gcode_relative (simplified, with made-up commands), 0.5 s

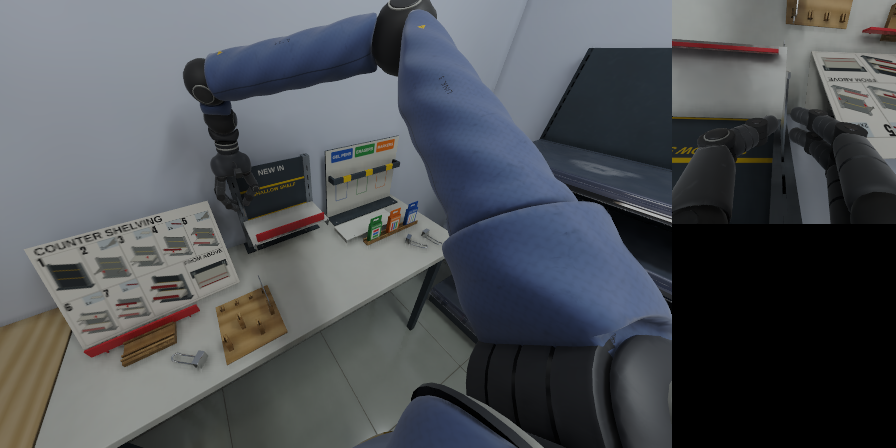R 853 -70 252, 7 6 -100, -4 100 6, 15, tips 0 -19 176, 15 18 178, -15 18 178. Base. Camera 133 -46 656, 69 -38 -61, -48 -88 0

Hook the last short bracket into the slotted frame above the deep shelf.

G91 G1 X-2.5 Y0.2 Z29.8 A0.0 B0.0 C0.0 S14.0
M100 (thumb) 0.0 1.3 -0.7
M100 (index) 0.0 -2.6 -0.7
M100 (middle) 0.0 -1.4 -0.5
